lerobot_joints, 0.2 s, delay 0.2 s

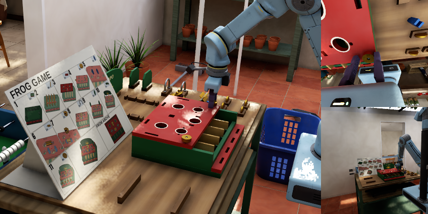R joints -47 30 -54 121 19 53 135, 469 40 111, 1 -1 -100, 7 -100 1, 36. Torso joints 533. Camera 147 1438 730, 31 -85 -42, -93 -36 5
{"j1.pos": -47.3, "j2.pos": 29.6, "j3.pos": -53.8, "j4.pos": 120.8, "j5.pos": 19.4, "j6.pos": 53.1, "j7.pos": 134.7, "grip.pos": 50, "t1.pos": 532.6}

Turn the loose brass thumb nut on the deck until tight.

{"j1.pos": -39.3, "j2.pos": 26.7, "j3.pos": -42.9, "j4.pos": 119.3, "j5.pos": 13.1, "j6.pos": 50.2, "j7.pos": 108.4, "grip.pos": 50, "t1.pos": 532.6}
